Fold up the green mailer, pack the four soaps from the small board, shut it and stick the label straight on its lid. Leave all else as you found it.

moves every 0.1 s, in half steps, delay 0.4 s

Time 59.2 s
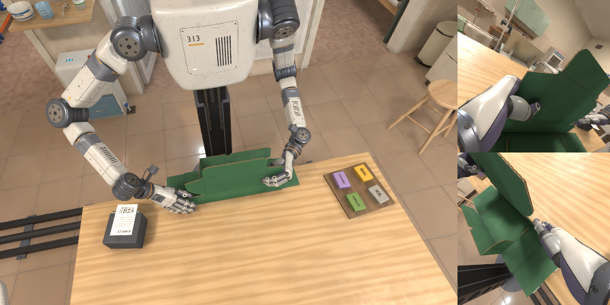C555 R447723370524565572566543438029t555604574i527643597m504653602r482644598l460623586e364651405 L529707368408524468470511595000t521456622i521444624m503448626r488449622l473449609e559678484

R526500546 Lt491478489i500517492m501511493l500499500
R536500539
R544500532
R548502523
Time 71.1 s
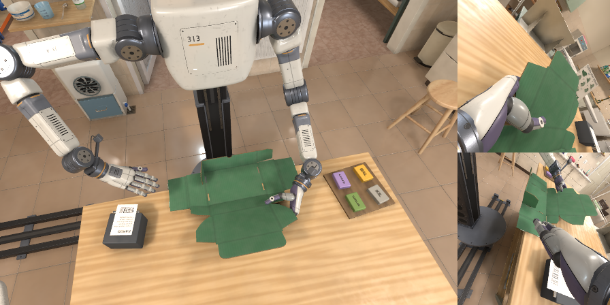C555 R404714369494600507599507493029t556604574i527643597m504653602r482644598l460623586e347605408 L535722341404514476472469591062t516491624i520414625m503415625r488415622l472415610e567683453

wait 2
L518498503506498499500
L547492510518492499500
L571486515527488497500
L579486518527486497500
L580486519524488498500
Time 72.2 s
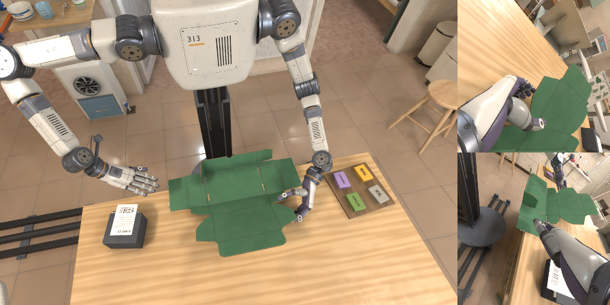C555 R404713370494600507599507493029t556604574i527643597m504653602r482644598l460623586e347605408 L551719345407520470464452580062t515492625i521414625m503415625r488414622l472412609e581677459

L511474525479546467500
L508474526479548467500
L506476526481548469500
L497480525478548472500
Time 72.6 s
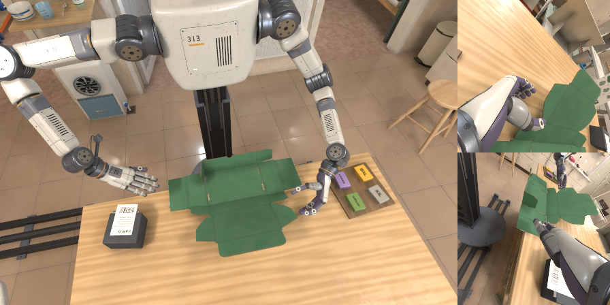C555 R404714369494600507599507493029t556604574i527643597m504653602r482644598l460623586e347605408 L561716350407532481467455583062t515492625i521414625m503415625r488414622l472412609e590671460

L481484523474548474500
L466490522473548476500
L459492522472548477500
L457490521472548477500
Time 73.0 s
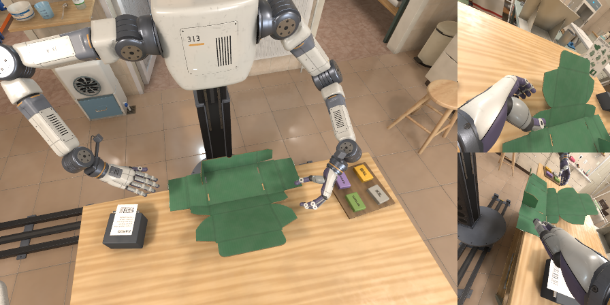C555 R404714369494600507599507493029t556604574i527643597m504653602r482644598l460623586e347605408 L562712356414552505490473596062t515492625i521414625m503415625r488414622l472412609e596666458

L456492523472548477500
R507504490496498499500 L455494524471548479500
R521512475488494499500 L453494523471548479500
R529518464483490500500 L455492524471546479500
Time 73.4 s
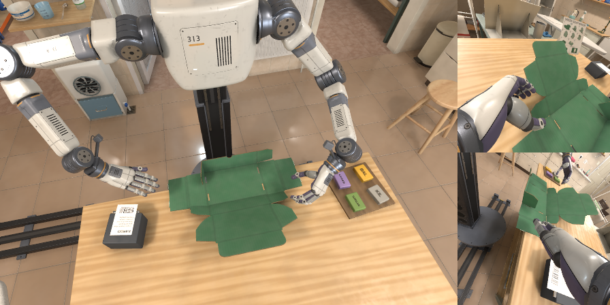C555 R404714369494600507599507493029t556604574i527643597m504653602r482644598l460623586e347605408 L555710361429568520520491598062t515492625i521414625m503415625r488414622l472412609e597666456

R532520459482490501500 L455492524472546477500
R532522459482490501500 L454492526472548477500
R534522460481490499500 L455494524471548479500
R534522460481488499500 L446506527471548479500
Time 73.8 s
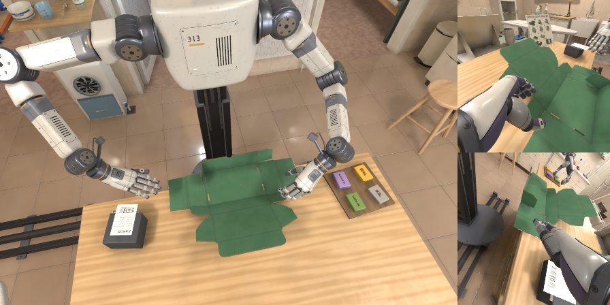C555 R407716365494600500600506496029t556604574i527643597m504653602r482644598l460623586e347612410 L546710366450583526551505586062t515492625i521414625m503415625r488414622l472412609e598665453

R534520460481488499500 L426524527471546479500
R532522459481490499500 L407544529474544478500
R532522459483492500500 L398558527475544479500
R531528461484492501500 L394564529474544481500
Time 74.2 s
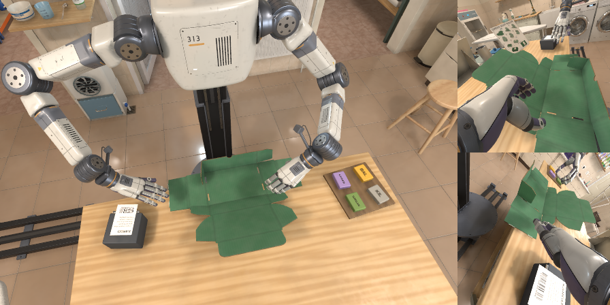C555 R414720356495599487600506503029t556604574i527643597m504653602r482644598l460623586e350625411 L537709371473594521578509562062t515492625i521414625m503415625r488414622l472412609e598665450

R530532465488494499500 L392566530474542481500
R527540470493496500500 L415566525479534485500
R526544472 L456564513489518492500
R521536478 L490556503
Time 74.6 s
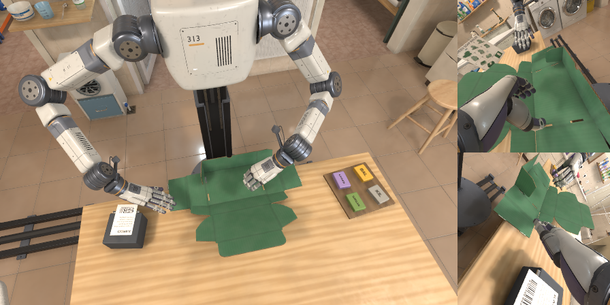C555 R421725348496597475599506509029t556604574i527643597m504653602r482644598l460623586e354637410 L518721376492599509594505533062t515492625i521414625m503415625r488414622l472412609e590672445

L500546500
R504504498 L502530501
hold
L505520504m501499501
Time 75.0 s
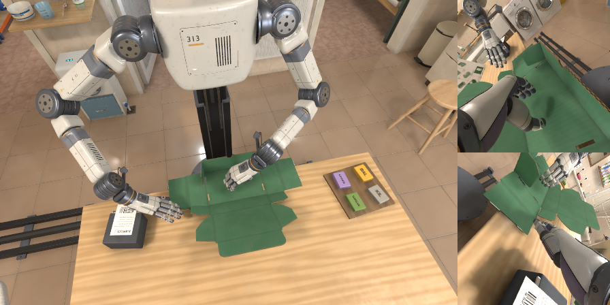C555 R426733342497596472599506510029t556604574i527643597m504653602r482644598l460623586e361648408 L507733379500600500598500518062t515492625i521414625m503415625r488414622l472412609e582677443

Lt500498500
hold
L505520504t499497500i500499501
hold
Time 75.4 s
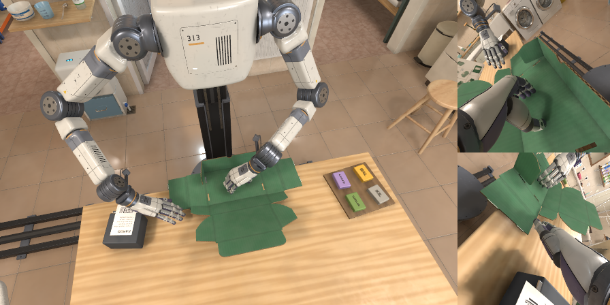C555 R426733342497596472599506510029t556604574i527643597m504653602r482644598l460623586e361648407 L507735378500600499598500518063t515494624i521415625m504415625r488414622l472412609e581677443

R500500497 Lt499496500m500498501
Li500498500
hold
R500500497 Lt499496500
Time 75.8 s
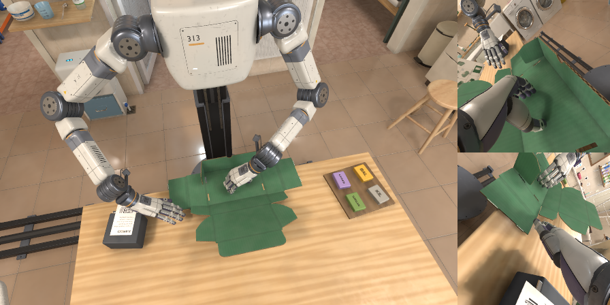C555 R426733342497596472599506510029t556604574i527643597m504653602r482644598l460623586e361648407 L507735378499600499598501518063t515494624i521415626m504415625r488414622l472412609e581677443

Lt499495500
hold
R502502497 Lm500498501
R516510495 Li500498500
R533518492 Lt499494500
R544516495
R546508499
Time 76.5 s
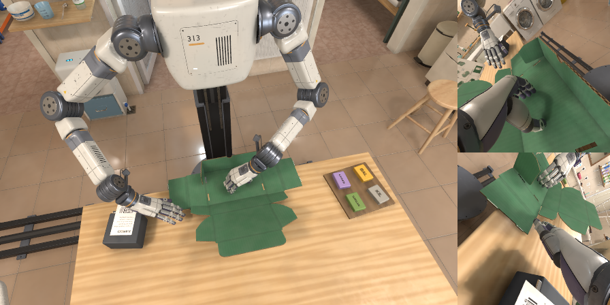C555 R426733342497596472599507510029t556604574i527643597m504653602r482644598l460623586e361648407 L507735378499600499598501518063t515493624i521415625m504415625r488414622l472412609e581677443

R536496512501498496500
R523484522499496492500e489488505 Lt499494501
R518476530499494492500i500501499
R521474533499492492500
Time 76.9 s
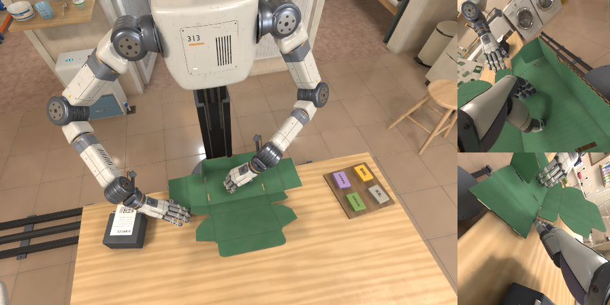C555 R434736341497596472599507510029t556604574i527643597m504653602r482644598l460623586e365653406 L507735378499600499598501518063t515493624i521415625m504414625r488414622l472412609e581677443

R529476528500492493500i501501498 Lt498493500
R534480525501492496500
R539486518501492496500
R544490515501492496500i500500501
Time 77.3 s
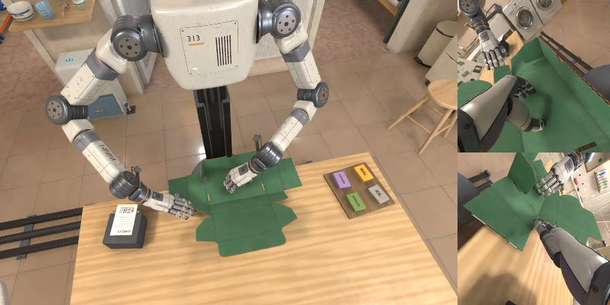C555 R439732347503596471599501514029t556604574i526643597m504653602r482644598l460623586e363651407 L507735378500600499598500518063t515493625i521415625m504415625r488414622l472412609e581677443

R547492507503494500500m501502498 Li501498500
R549494504504498505500
R550500497502502507500i500501499m501502497
R546508494505504506500 Lt498493500
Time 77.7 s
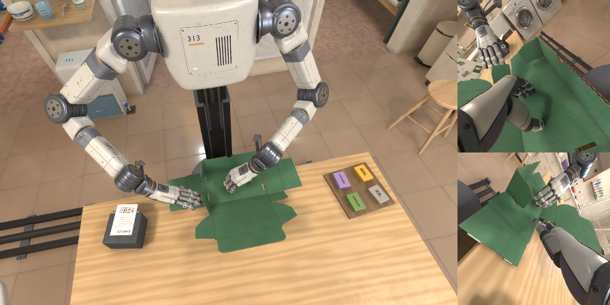C555 R447728352507595471598498519029t556604574i527644596m504652604r482644598l460623586e363652407 L507735378500600499598500518063t515493625i521414625m504414625r488414622l472412609e581677443

R541514491507504508500m500502498
R537520490507504508500m500501499 Li500499500
R531522491510506507500
R524524491510506507500 Lt498492499
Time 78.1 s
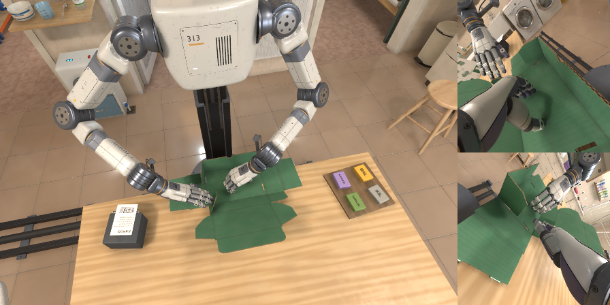C555 R456728352504596473598501519030t556604574i527645596m505653602r482644598l460623586e369658404 L507735378500600499598500518063t515492625i521414625m504414625r488414622l472412609e581677443

R518524493508506506500
R515524493505506506500m500500501
R506516495504504505500r500501499 Lm501498502
hold
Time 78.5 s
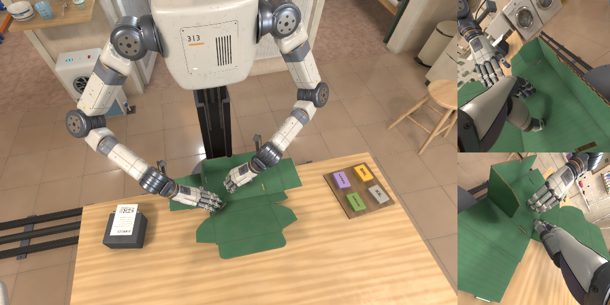C555 R462732351498598479599506515031t556604574i527645595m505654601r482644598l460623586e377664401 L507735378500600499598500518063t515492624i521414625m504414625r488414622l472412609e581677443

Rm499499500 Lt499493500i500500501
Rm499498502r500500501 Lt499493501
Lm500498502
Rm500499501 Li500500499
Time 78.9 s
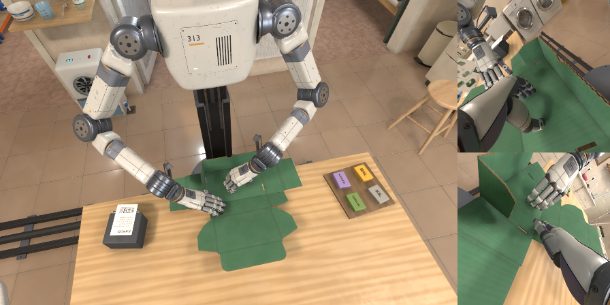C555 R464735351494598482599508513031t556604574i527645595m505655600r482645597l460623586e380666400 L507735378499600499598501518062t515491624i521414625m504414625r488414622l472412609e581677443

Rm500500499r500500499 Lt499495500m500498501
Rm500501498r500501498
Rm500501498r500500499
R497498498500500500500m500501497r500500501
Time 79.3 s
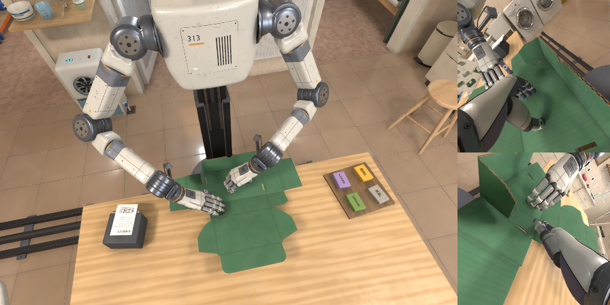C555 R464735351495598482599508513030t556604574i527645595m504653603r482645597l460623586e380666400 L507735378499600499598501518061t514490625i521414626m504415626r488414622l472412609e581677443

R492486501495496496500m500501497 Lt500495500
R485476504492494494500m500502496 Lt500496500
R475470504489492492500m500503494r500501499
R463474503490492490500m500504493
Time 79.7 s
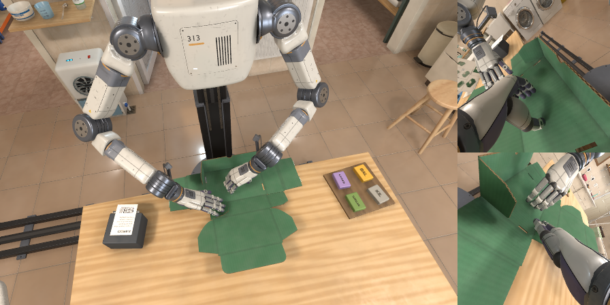C555 R464735351495598482599507513030t556604574i527645595m504652604r482646596l460623586e380666400 L507735378500600499598501518061t514491624i521414625m504415625r488414622l472412609e581677443

R452480502491494491500m500504494 Lt500496500m500497501
R435482497494496491500m500502497
R414482492496496492500
R414470496499498494500 Lt500497500
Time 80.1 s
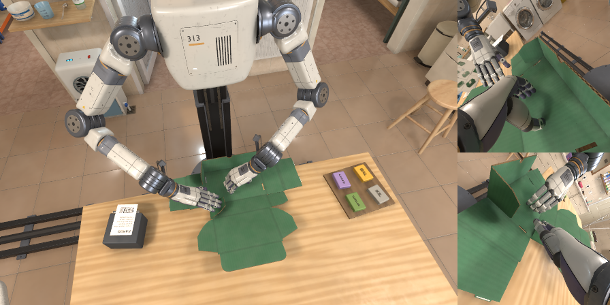C555 R459729352502597475598503518030t556604574i527645595m504653603r482646596l460623586e372660403 L507735378500600499598501518061t515491624i521414625m504415625r488414622l472412609e581677443

R435452512507502500500m500502498
R474438533518504503500
R521438550527504507500 Lt500497501
R551440559531504508500m500502497
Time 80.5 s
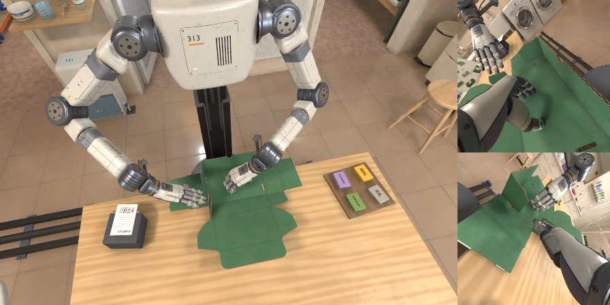C555 R444724351508596472598498520030t556604574i527645595m504652604r482647596l460623586e361648406 L507735378500600499598500518062t515491624i521414625m504415625r488414622l472412609e581677443

R561442562534506508500 Lm499496502
R548456550527506507500 Lt501498500
R526478526m500502498
R506494505506500502500
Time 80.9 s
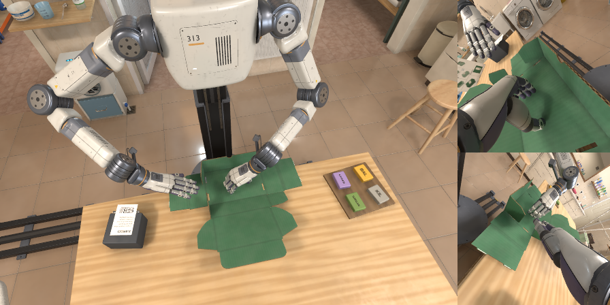C555 R445712361503599487598499517031t556604574i527645595m504654602r482647596l460623586e357641405 L507735378500600499598500518061t515491625i521414625m504415625r488414622l472412609e581677443

R500502497503500500500m500502497
hold
Rm500499501 Lm500495501
Rm500498502
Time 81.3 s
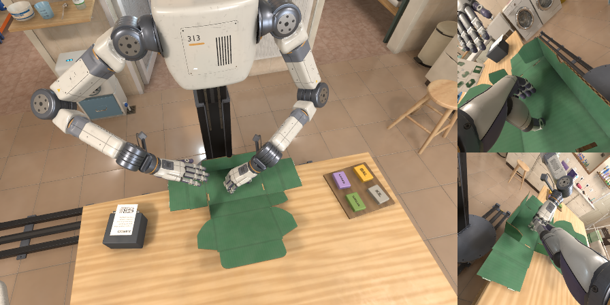C555 R451706369500600499599501515031t556604574i527645595m504655601r482647596l460623586e359643403 L507735378500600499598500518062t514491624i521414625m504415625r488414622l472412609e581677443

hold
Lt502499500
R502502497
Lt502499501m500495502
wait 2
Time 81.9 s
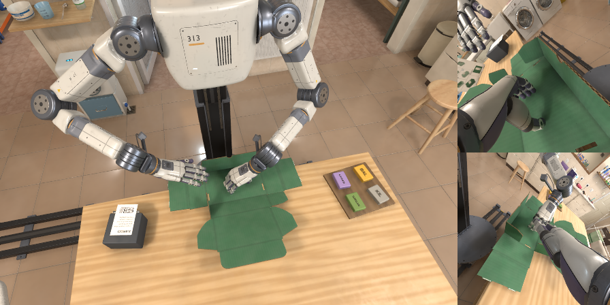C555 R451706368500600500599500515030t556604574i527645595m504653602r482647596l460623586e359643403 L507735378500600499598500518062t515491624i521414625m504415625r488414622l472412609e581677443

Rt520486504i498489512m500488511r502493508l503495506 Lt502500500
Ri497492509m499487512r503489512l505497504 Lm499494501
Rt519485504i496490510m499487511r503488512l504497504
Rt515485503i497489509m500486510r501487511l500490509
Rt513484504i498488509m500485509r498486510l493488509
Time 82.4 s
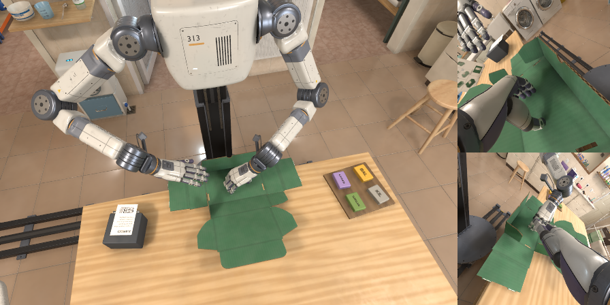C555 R451706368500600500599500515030t556604575i527645596m504653603r482646596l460622586e359643403 L507735378500600499598500518061t515491625i521414625m504415625r488414622l472412609e581677443

Rt511481507i499487509m500485508r494485509l494488508
Rt508478510i499486508m500488505r495485508l495487507 Lt502500501
Rt506477510i499486507m500490503r498485507l495486506
Rt503478509i499487505m500493502r501485506l496486505 Lt502501501
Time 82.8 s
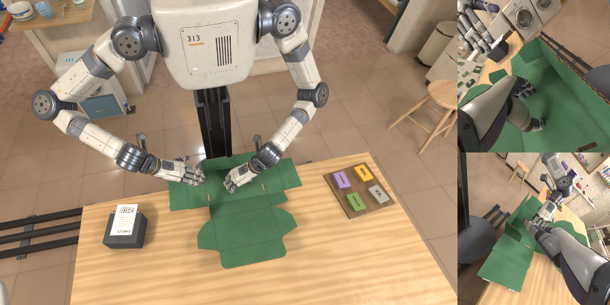C555 R451706368500600499599500515032t582584580i523628613m504633619r485630612l463614595e359643403 L507735378500600499598500518062t515491624i521414625m504415625r488414622l472412609e581677443

Rt501479509i500491503m500494501r502484505l499487504
Rt500479507m500494500r502484504l503487503 Lt502501500m499493502
Rt499478506m500495500r502484503l504488503
Rt496476506m500495500r502484502l504488502
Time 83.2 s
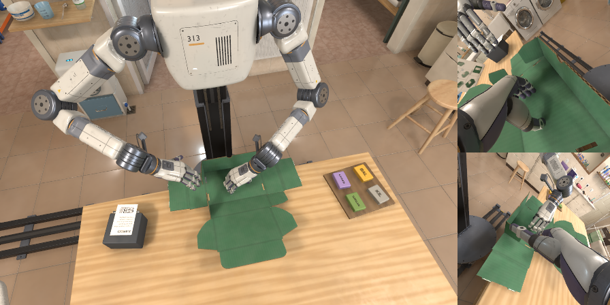C555 R451706368500600499599500515041t592557591i521609623m504617626r480610623l455596605e359643403 L507735378500600499598500518061t515491625i521414625m504415625r488414622l472412609e581677443

Rt495481506l503492501 Lt502501500
Rt484481511i500501500r502488499l502494500
Rt462477518i501502500m501499500r504470487l507484496 Lt502502500
Rt445476516i502502499m502499499r506459464l516469481
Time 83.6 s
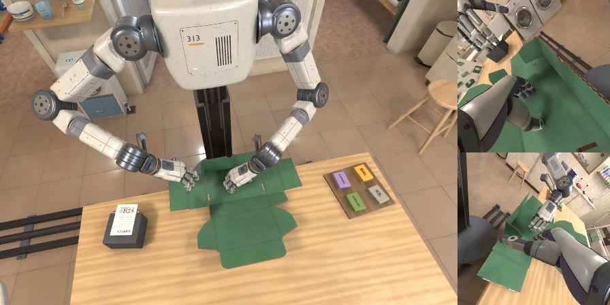C555 R451706368500600499599500515061t591530601i521603625m504610626r483589628l457579609e359643403 L507735378500600499598500518062t515491625i521414625m504415625r488414622l472412609e581677443

Rt450481509r505470446l517470463
Rt464490501r502489458l515485460 Lm499492501
Rr500502479l504495474
Rr500501495
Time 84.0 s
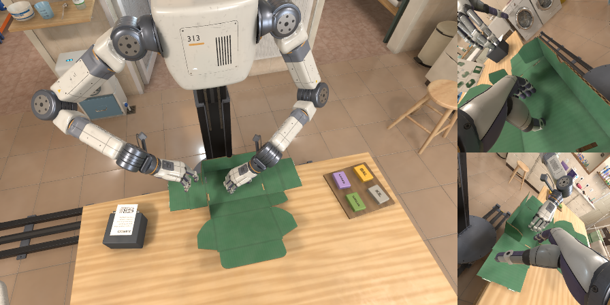C555 R451706368500600499599500515089t562502619i522605625m504607626r487559621l463562607e359643403 L507735378500600499598500518062t515492624i521414625m504415625r488414622l472412609e581677443

Rr500500498l500500498 Lm499491502
Rr500500498l500500498
Rr500500498
Rr500500498l500500498
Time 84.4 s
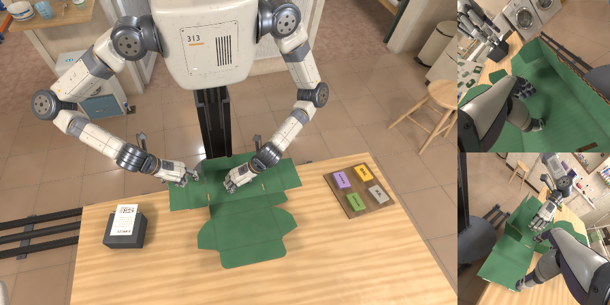C555 R451706368500600499599500515096t516488623i523601626m506606625r490540570l479538564e359643403 L507735378500600499598500518062t515491624i521414625m504415625r488414622l472412609e581677443

Rr500500498 Lt503503501
Rl500500499
Rr500501499l500501499
hold
hold
Lm499491501
hold
hold
Lt503504499
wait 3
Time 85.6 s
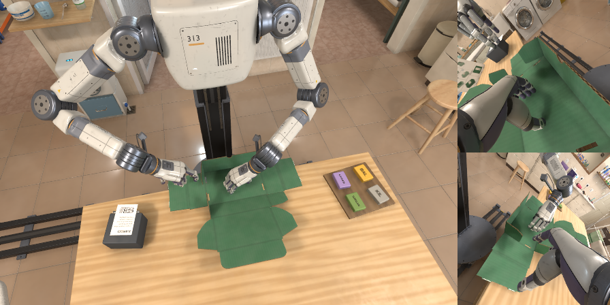C555 R451706368500600499599500515096t515488623i523601626m506606625r490540566l479539560e359643403 L507735378500600499598500518062t515491625i521414625m504414625r488414622l472412609e581677443

hold
Lt502503501
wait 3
Lm500492502
Lt502504500
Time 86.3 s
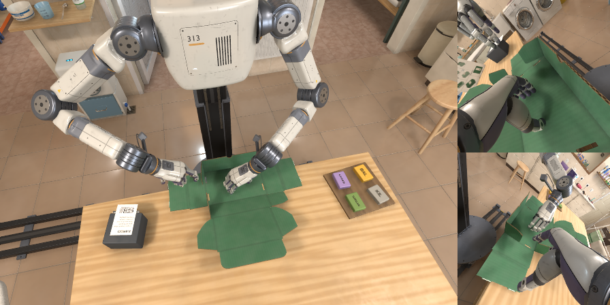C555 R451706368500600499599500515096t515488623i523601626m506606625r490540566l479539560e359643403 L507735378500600499598501518063t515492624i521414625m504414625r488414622l472412609e581677443

hold
hold
Lm499492502
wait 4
Lt502504501
hold
hold
Lt502504500
Lt501504500i500501501m500496501
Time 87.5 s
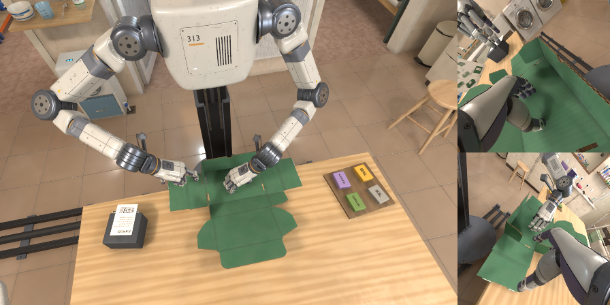C555 R451706368500600499599500515096t515488623i523601626m506606625r490540566l479539560e359643403 L507735378500600499598500518062t515492625i521414625m504414626r488414622l472412609e581677443

Lt500498500i500503501m500501500
Lt500493499i499506500m500502499
Lt501491499i499506499m500503499
hold
Lt501492500i500504500m500501500
Lt501494500i500503500m500499500
Lt501496500i500502500
Lt501497501m500499501
Lt501498501i500501501
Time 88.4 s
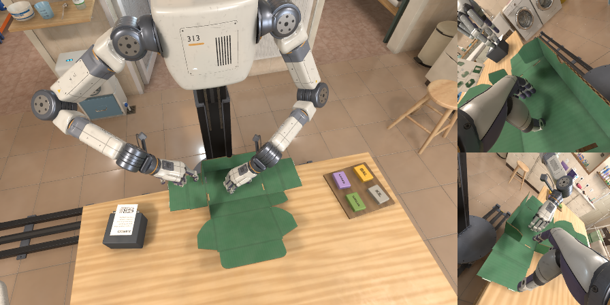C555 R451706368500600499599500515096t515488623i523601626m506606625r490540566l479539560e359643403 L507735378500600499598500518061t514492624i521415625m504417625r488414622l472412609e581677443

Lm500498501
Lt501499500
hold
hold
hold
Ri501504499
Lt501500500i500499500
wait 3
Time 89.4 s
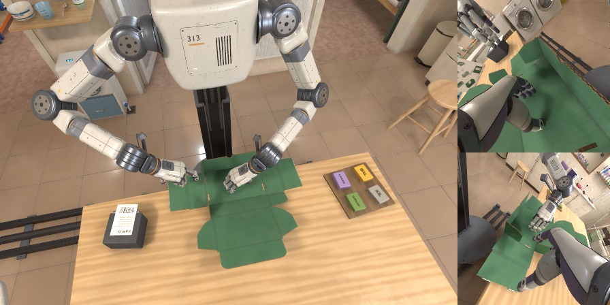C555 R451706368500600499599500515096t515488623i523602626m506606625r490540566l479539560e359643403 L507735378499600499598501518061t514492624i521416626m504417625r488414622l472412609e581677443

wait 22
Rt500518502i500488501m500488500 L513478499506492502500t501491500i500508500m500503500r500509500l500509500
L525440493512482504500t502478498i500514499m500507499
Rt500515501i500489500m500488500 L540432480519468509500t502466494i500520497m500511498
Rt500505500i500491500m501488500 L552456476526458512500t502468491i500520496m500513498
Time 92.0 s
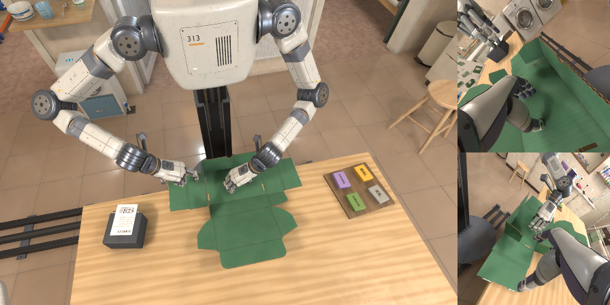C555 R451706368500600499599500515096t515488623i524605625m506606625r490540566l479539560e359643403 L507735378499600499598501518061t515492624i521415625m504417625r488414622l472412609e581677443

Rt500505500i500491500m501490500 L561474475531454515500t499512502i500494501m500500501
R506500502t500511500i500497500m500497500r500500499l500500499 L563478472533452516500
R524502505t500503500i500497500m500497500r499500500 L553482475528458513500
R524502505t500509499i500496499m500494499r500500499 L528492486515476506500
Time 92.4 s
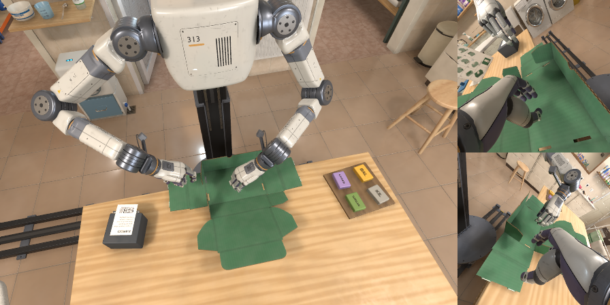C555 R451706368500600500599500515069t515506625i524590626m506590625r490540566l479539560e359643403 L514725376493599511593502537012t517459619i521436623m504428623r488423622l473421609e586675444

R512502504t501517497i499489499m500488498r500500497l500500497 L508498496
Rt500496500i500501500m500501500r500500501l500500501 L499500502500500500500
hold
Rt499488501i500505500m500506501r500500502l500500502
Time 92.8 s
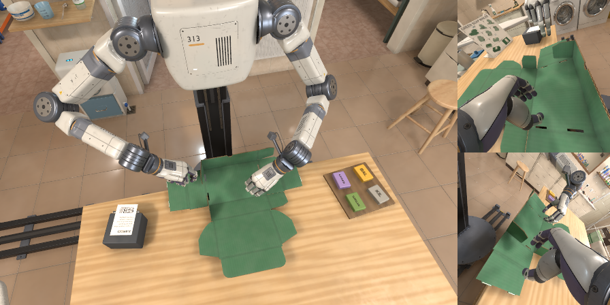C555 R454706369500600500599500515054t515514625i524583626m506583625r490540566l479539559e361646402 L523721372479595524579501561043t515482624i521424625m504424625r488423622l473421609e589673446

Ri500501500
R516500505 L511498495506492502500
R541502512500498500500l501500500 L528494488512480507500
R567502520 L546488481522468511500
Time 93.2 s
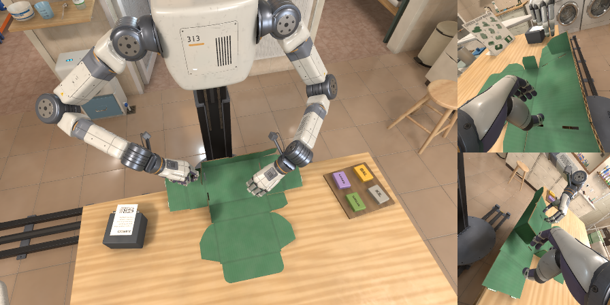C555 R454706369500600500599500515057t515511625i524583625m507583625r490540566l478539560e361646402 L523721372479595525579501561044t515482624i521424625m504424625r488423622l473421609e589673446

R585504523500496500500 L555484479528458513500
R595504522 L561480475531452515500
R599506523500496500500 L562480473531450515500
R595516522 L562480473531452515500
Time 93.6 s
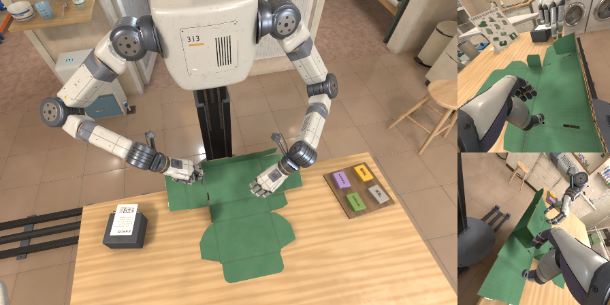C555 R461707371500600500599500516058t515510624i524583626m506583625r490540566l479539560e366652401 L528719370472591529571499571044t515482624i521424625m504424625r488423622l473421609e591672447

R592530520i500501500 L562480476531452515500
R580548516 L562480476531452515500
R563562512 L561482478531452515500
R541578508 L557486477532452514500
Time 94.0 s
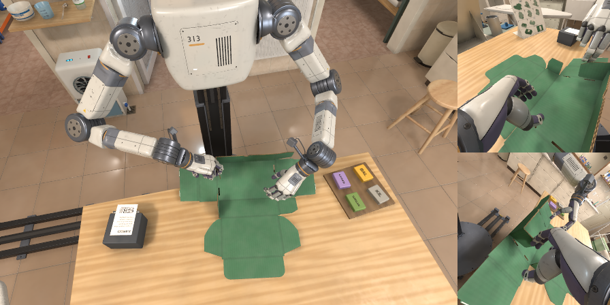C555 R481708376500600500598500518058t515510624i524583626m506584625r490540566l479539560e381665396 L539715366451580535544488589044t515482624i521424625m504424625r488423622l473421609e593669449

R516590505 L549492477531454512500
R502586501 L536502474529452514500
R498562499 L523516472531452515500
R500544500 L514526471531452515500
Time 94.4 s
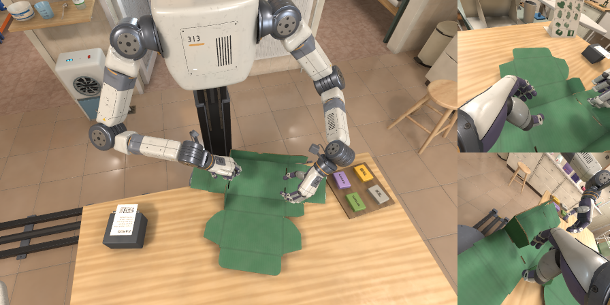C555 R494720379500600500598500518058t515510624i524584626m506584625r490540566l479539560e394674397 L551711361432566531514470594044t515482624i521424625m504424625r488423622l473421609e596667451

R499534502 L514530471532452514500
R497524500 L513530472532452514500
L511528471531452515500
L512528469529452514500
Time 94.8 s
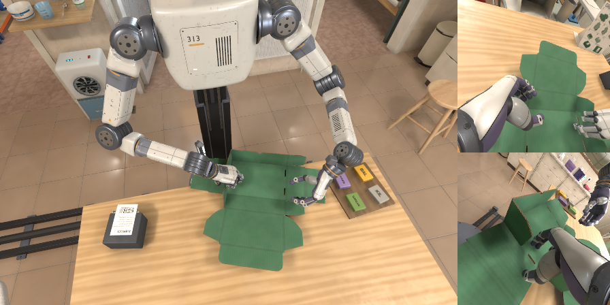C555 R495734379500600500598500518058t515510624i524584626m506584625r490540566l479539560e396676400 L556712355417552518488450586044t515482624i521424625m504424625r488423622l473421609e595668450

R496518499 L512530469532450514500
Rt500502500 L511528471532452514500
L508528471531452515500
Rm500502501 L494520474523468512500
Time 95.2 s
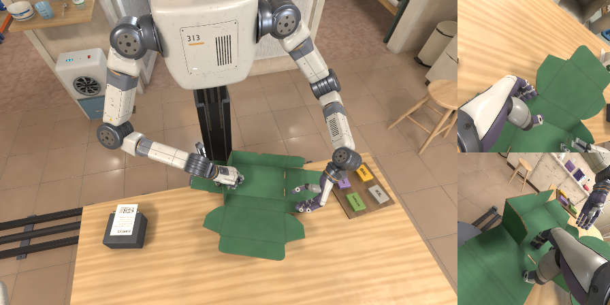C555 R495735379501600500598500518059t515509624i524583625m506583625r490540566l479539560e396676400 L559718349409541498468431565044t515482624i521424625m504424625r488423622l473421609e591671448

L468512479513492509500
Rt500503500i500502500 L449506482505510506500
L440506484502516507500r500498500
Rm500503501 L442504485501518508500
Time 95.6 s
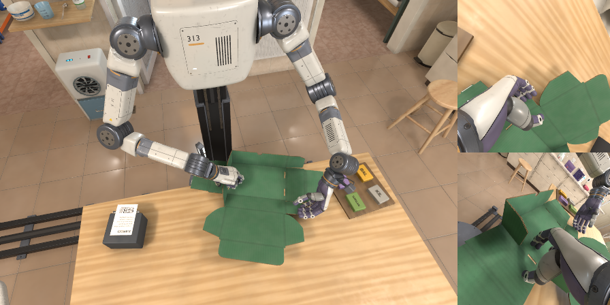C555 R495735379501600500598499518059t515509624i524583625m506583625r490540566l479539560e396676400 L560722342409534478460417538044t515482624i521424625m504424625r488424622l473421609e588674445

Rt500504501 L442504485501518508500
L445504484501518508500
L442504485501518508500r500501500
L458502487502514507500
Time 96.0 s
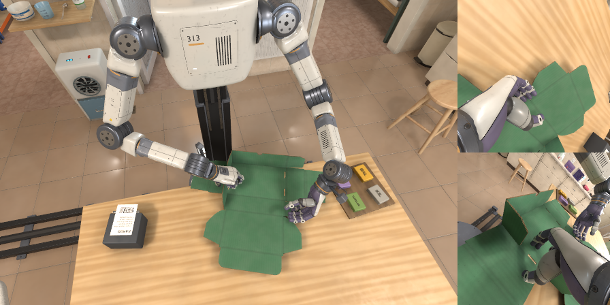C555 R495735379501600499598499518059t515509624i524583625m506583625r490540566l479539560e396676400 L548723340405529487468414539044t515483624i521424625m504424625r488423622l473421609e584675438

L480502493
Rt500504500
Rm500503501
L501502498
